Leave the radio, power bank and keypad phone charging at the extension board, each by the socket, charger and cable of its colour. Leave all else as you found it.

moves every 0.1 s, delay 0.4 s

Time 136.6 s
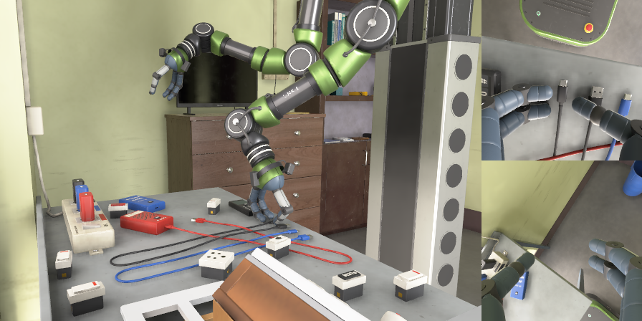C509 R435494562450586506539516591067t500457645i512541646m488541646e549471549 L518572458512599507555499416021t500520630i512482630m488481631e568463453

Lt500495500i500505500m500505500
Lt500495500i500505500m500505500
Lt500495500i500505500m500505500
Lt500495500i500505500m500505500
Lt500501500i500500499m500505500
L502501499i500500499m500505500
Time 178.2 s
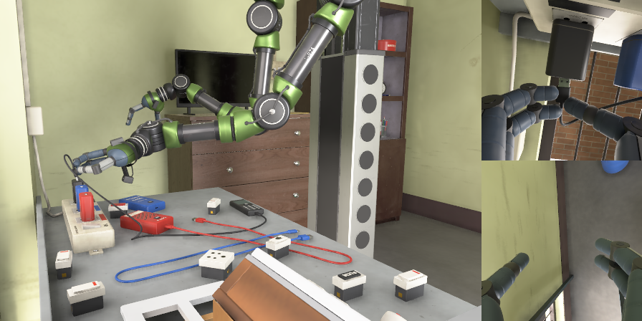C509 R400527629450586506578542546082t500450646i512549647m488549647e518521613 L398543473415527455549508413003t500511628i512488631m488493630e522508512

L503500502
L502500501
L501500500
L500500498
L500500497
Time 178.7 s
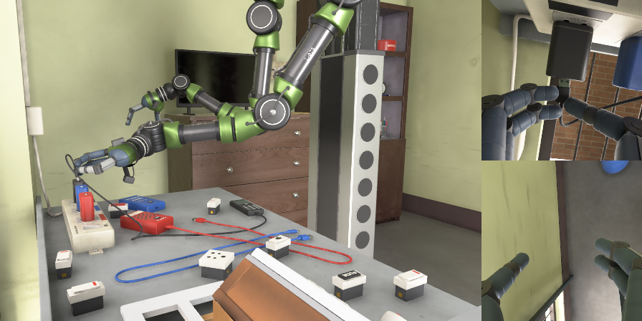C509 R399527628450586506578542546082t500450646i512549647m488549647e518521613 L399543473415527454549508413003t500511628i512488631m488493630e522509512

L499500496
L499500496
L500500496
L501501497497500502500
L502501499493500505500
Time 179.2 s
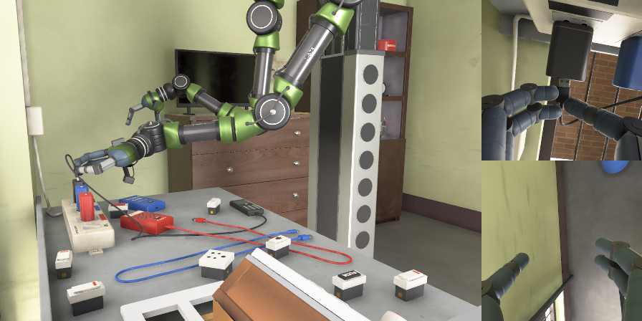C509 R399527628450586506578542546082t500450646i512549647m488549647e518521613 L399543473415527454549507413003t500511628i512488631m488493630e522509512

L502502500490500507500
L503502500489500508500
L503502500492500507500
L503502501495500504500
hold
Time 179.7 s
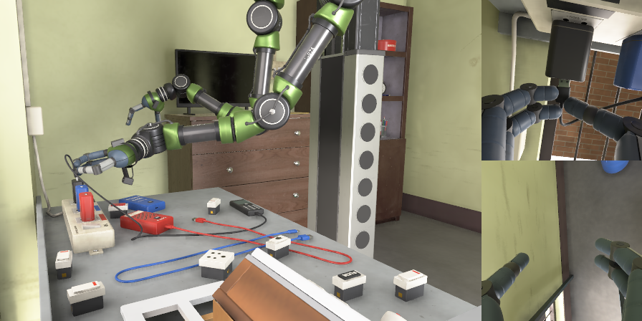C509 R400527629450586506578542546082t500450646i512549647m488549647e518521613 L399543473415524454549506413003t500511628i512488631m488493630e522508512

hold
hold
L503502500
L503504501
L503506501
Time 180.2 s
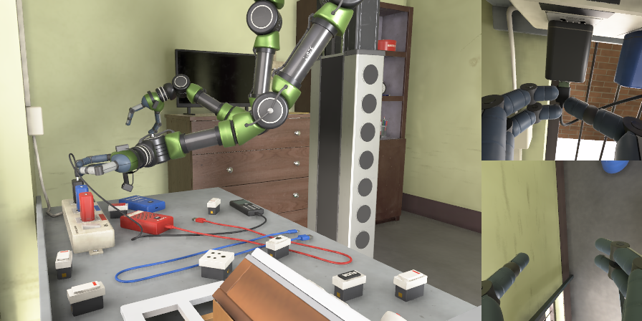C509 R399527628450586506578542546082t500450646i512549647m488549647e518521613 L399543474413512452549501413003t500511628i512488631m488493630e521508513

L503509500
L502511500
L502512500t500475478i500525481m500521484
L502512500
L502512500t500475477i500524483
hold
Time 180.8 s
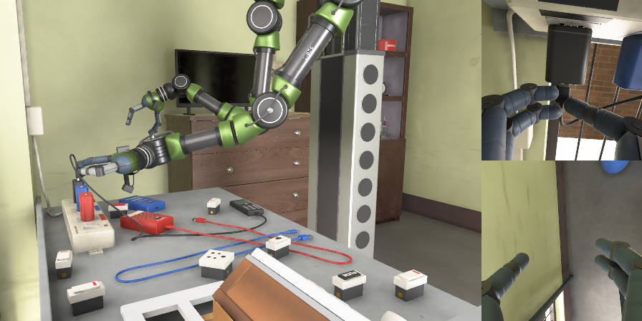C509 R400527628450586506578542546082t500450646i512549647m488549647e518521613 L400544474413512452549501413003t500511628i512488631m488493630e520508513

hold
L502508500500500499500
hold
hold
L502505500
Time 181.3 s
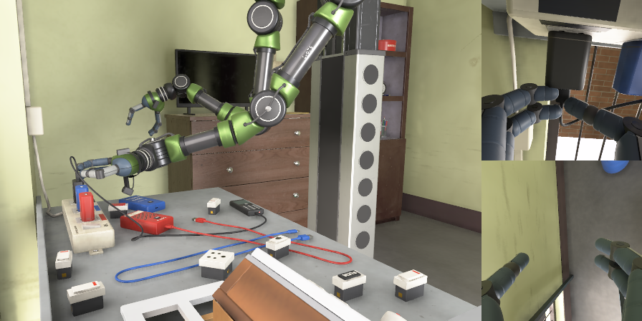C509 R400527628450586506578542546082t500450646i512549647m488549647e518521613 L399546474413511452549501413003t500511628i512488631m488494630e519507513

L502502500
L502499500
L502497500
hold
L501497500
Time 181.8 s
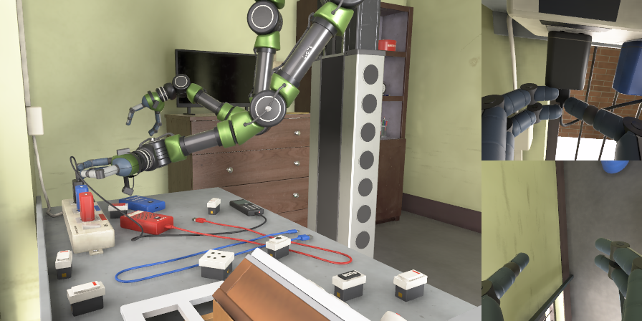C509 R400527628450586506578542546082t500450646i512549647m488549647e518521613 L399546474413511452549501413003t500511628i512488631m488494630e519507513

hold
hold
Lt500480484i500519488m500516488
L501498500t500492496i500507497m500506497
Lt500501500i500499500m500499500
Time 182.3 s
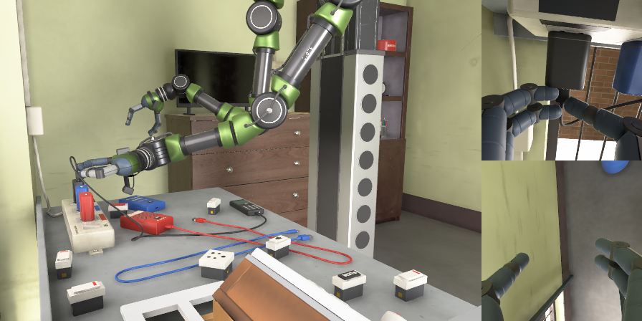C509 R399527628450586506578542546082t500450646i512549647m488549647e518521613 L399546474413512452549501413003t500511628i512488631m488493630e520508513

L502498500t500502500i500498500m500498500
L504499501t500504500i500496500m500496500
L508500503t500507500i500494500m500491500
L517498508t500508501i500492500m500487500
L526496513
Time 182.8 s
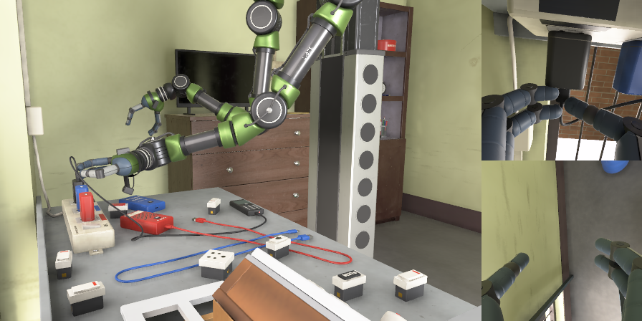C509 R399527628450586506578542546082t500450646i512549647m488549647e518521613 L399545474413512452549501413003t500512628i512488631m488494631e520508513

L529495514t500504501
L526496513
L517497508i500500499
hold
hold
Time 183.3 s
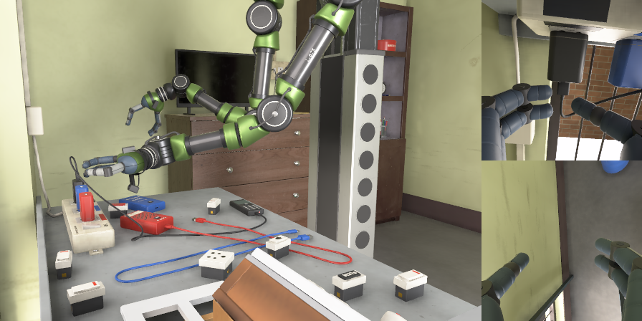C509 R399527628450586506578542546082t500450646i512549647m488549647e518521613 L404545477413512452549500413022t500520629i512480631m488482630e526511514

hold
hold
hold
L508498498502500497500t500498500i500501500m500502500
L516497494504500493500t500492496i500506498m500506498
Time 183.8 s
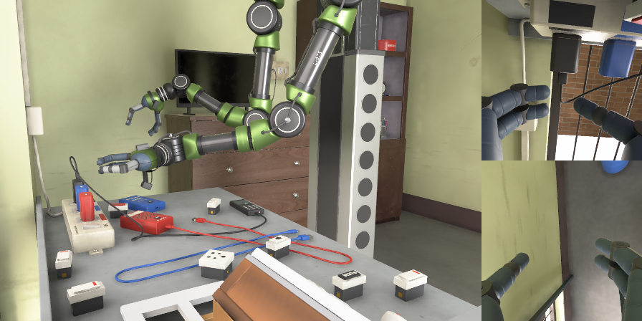C509 R399527628450586506578542546082t500450646i512549647m488549647e518521613 L410544480413512452549501413025t500522629i512479630m488479630e533514515

L530495488508501486500t500497499i500503499m500503499
L543493483513501480500t500491495i500508497m500508497
L556491479517502473500t500503502i500498501m500498501
L565490477520503469500t500504503
L570490475520504467500i500496502
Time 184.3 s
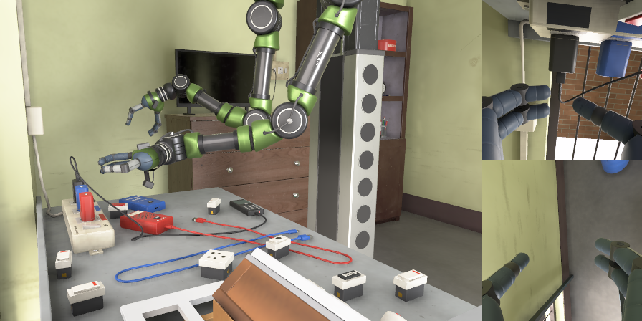C509 R399527628450586506578542546082t500450646i512549647m488549647e518521613 L411543480413514452549501413024t500521629i512480630m488480630e536515514

L572491474518503469500
L574492474514502473500
L575494474509501478500
L576495474504500482500
L577496474501499486500
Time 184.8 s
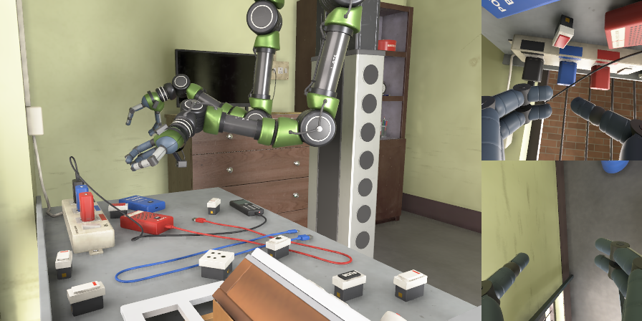C509 R400527628450586506578542546082t500450646i512549647m488549647e518521613 L432542472424552461547503412019t500519629i512482630m488482630e554520511

L577497473499498486500
L577498473499498485500
L576498473502499482500
L575498472506499478500
L574499471511499473500
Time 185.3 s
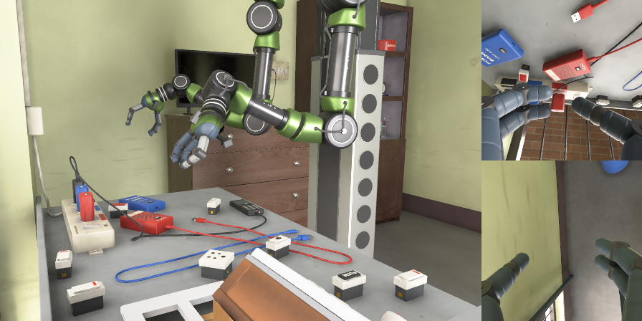C509 R399527628450586506578542546082t500450646i512549647m488549647e518521613 L464539462447580474546502411021t500520630i512481630m488481630e568522511

L573500471515500470500
L568500474517500470500
L560500477517500472500
L546500482513499478500
L532500487509499485500
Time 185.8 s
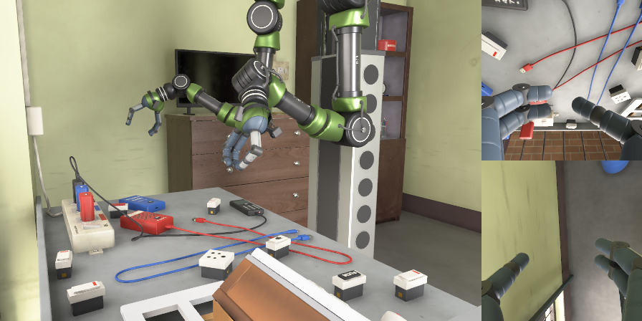C509 R400527628450586506578542546082t500450646i512549647m488549647e518521613 L500539450472594479545493411021t500520630i512481630m488481630e577521515

L518500493505500491500
hold
L503500499500500498500
hold
hold
